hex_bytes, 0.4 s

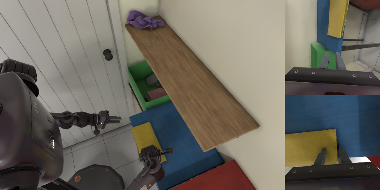R 21 978 306, 12 98 16, 34 11 -93, 38. L -184 928 532, 83 49 25, -46 87 -18, 19. Base. Camera 1800, -4 79 61, 100 5 0

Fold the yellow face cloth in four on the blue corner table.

7FB7F783F800800800A85800800800800800800D4E800800800
